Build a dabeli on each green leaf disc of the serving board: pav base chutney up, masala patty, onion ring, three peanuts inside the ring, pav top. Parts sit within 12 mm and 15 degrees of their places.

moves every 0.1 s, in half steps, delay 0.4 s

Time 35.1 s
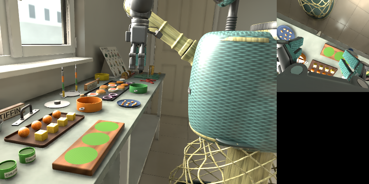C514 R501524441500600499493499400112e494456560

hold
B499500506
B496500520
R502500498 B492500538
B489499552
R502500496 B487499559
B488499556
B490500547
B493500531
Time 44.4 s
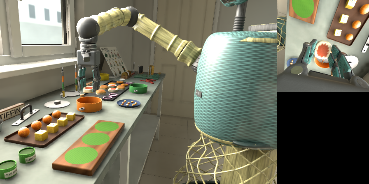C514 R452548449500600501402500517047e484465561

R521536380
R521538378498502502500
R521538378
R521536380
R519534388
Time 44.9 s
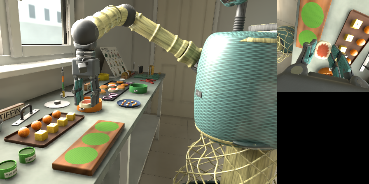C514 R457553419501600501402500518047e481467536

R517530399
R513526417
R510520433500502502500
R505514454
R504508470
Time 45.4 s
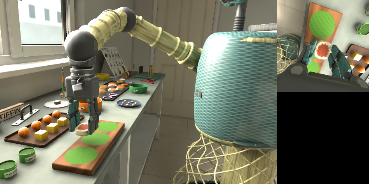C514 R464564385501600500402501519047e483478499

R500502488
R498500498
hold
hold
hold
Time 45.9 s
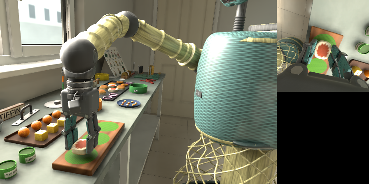C514 R466567373500600501402500520047e486483488

hold
hold
R500500502
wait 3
R500508500
R500516502
R500518502
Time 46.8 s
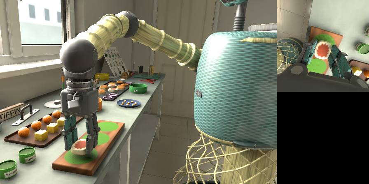C514 R465568374500600500402500520047e486482488

R500516500
R500510500
R500504500500500500520
hold
R500502500
hold
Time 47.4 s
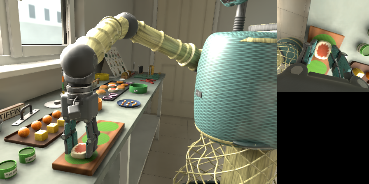C514 R465571374500600500402500520047e485484488

hold
hold
R499482504
R500462508
R500444520500504500500
R499438536500508500496
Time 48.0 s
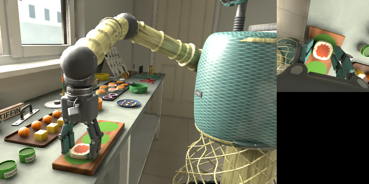C514 R465572374500600500402500520067e485485488

R499442555500512500500e500448557
R500454571500516500500
R498470587500520498500
R497484604500522498500
R496494618500526500500
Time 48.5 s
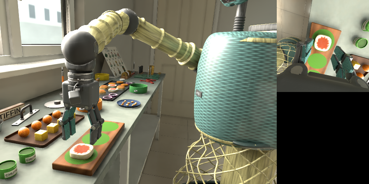C514 R465561378500600500403500522065e485478493

R497494626500532500500
R498494630502534498500
R498494630502534498500
R498494630502534498500
R498494630500536498500
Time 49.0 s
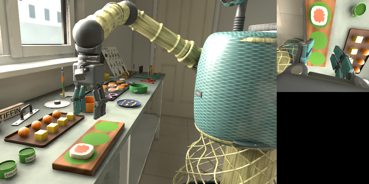C514 R465554407499600499410500543063e484464524

R495494632502538498500e532470613
R495496632502538500500
R498496630502538500500
R497498632502538498500
R495498632502538498500
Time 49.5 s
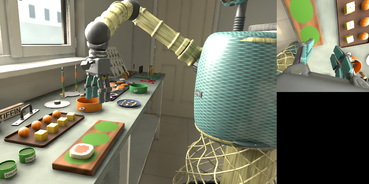C514 R464552438500600499426500567063e487457550

R496498630502538500500
R498500628502538500500
R499500626502536498500
R496506620502534498500
R497512614502532500500
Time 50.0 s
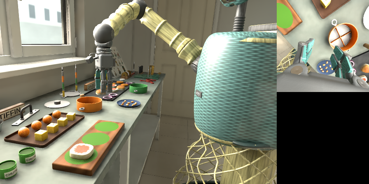C514 R464551474500600499454500589063e499452581

R497520616502532500500e549530592
R497528622502534500500
R497534626502534500500
R497534626502532500500
R497530626502532498500
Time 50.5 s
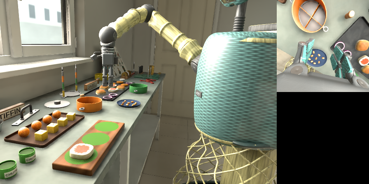C514 R463553509500600499488501599063e516457613

R499530626502530498500
R498530618502528500500e562564576
R499528606502524500500e556564565
R498524587504520501500e547554550
R498518569504514501500
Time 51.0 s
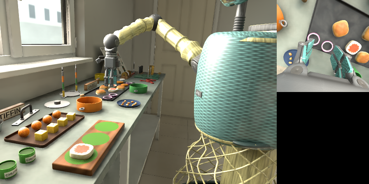C514 R463561540500600499516501599063e529467633

R498510549502510500500
R497508532502506498500
R499504516
R499500504502502500500
hold
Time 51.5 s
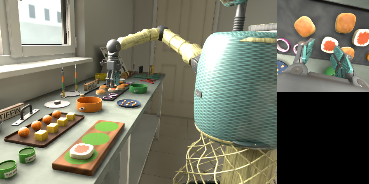C514 R462568566500600499535501594063e544483650

hold
hold
hold
hold
hold
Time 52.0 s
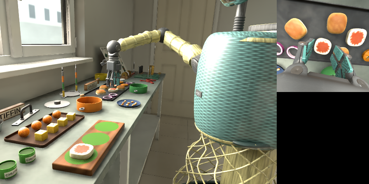C514 R462569570500600500539500592063e546486652

R500498498
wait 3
R500514498
R501528496
R500532498
R500526498500498500500
R502516498
R500508498
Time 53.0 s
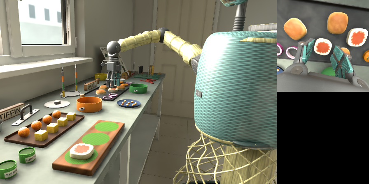C514 R462571570500600500539500592063e546486652

hold
hold
R500498500500500500482
hold
hold
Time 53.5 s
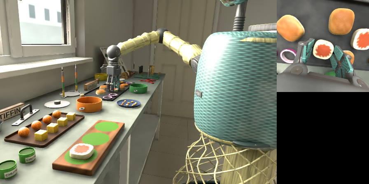C514 R462576570500600500538500593063e544487651

hold
hold
hold
hold
R500484498
R501462496500500500497
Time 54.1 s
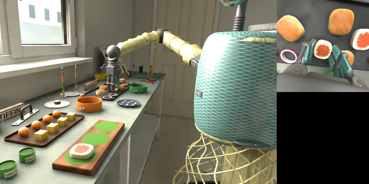C514 R462576570500600500538500593049e544487651

R502436490
R504420482
R504412462
R505414444500498500500
R508426424
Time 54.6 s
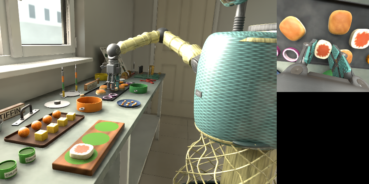C514 R462571569500600500538500593047e546485651

R508442410500498500500
R508464400500496498500e454436437
R508482391e447442432
R510498382498496500500e441444420
R512508374498494502500e437446411
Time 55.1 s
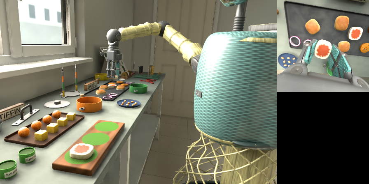C514 R463550558500600500537500593047e543472645

R512512370500494500500e432452404
R511514369498496500500
R511514369498496500500
R511512369498494500500
R511512369498494502500
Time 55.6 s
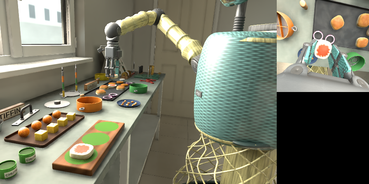C514 R466546528500600501533500594047e529455624

R512516372498494502500
R511524376498494500500
R511532378498496500500
R509536375498496502500
R509538375498494502500
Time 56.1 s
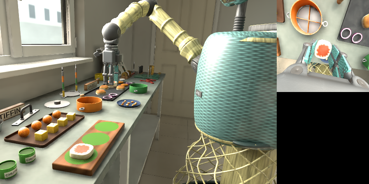C514 R469549493500600501529499596047e512445594

R509538375
R509538377498496500500
R510536384498496500500
R510532394498496502500
R508526414
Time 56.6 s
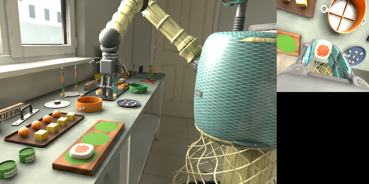C514 R472558456500600501523499597047e498444554

R504522431498498502500
R502516451498498500500
R502510470
R501504486
hold
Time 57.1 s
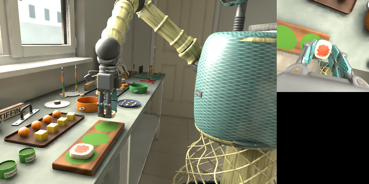C514 R475566430500600501521499598047e493449532

hold
hold
hold
hold
hold
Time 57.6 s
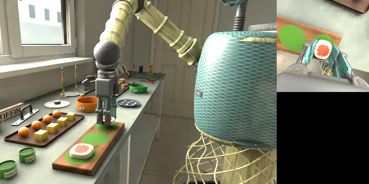C514 R475568423500600500520500598047e492451525

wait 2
R500506498
R503512496
R503514496
R500512498
R500508500
R500504500500500500520
hold
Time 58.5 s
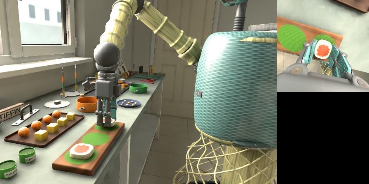C514 R475570422500600500520500598047e491452524

hold
hold
hold
hold
R500480502
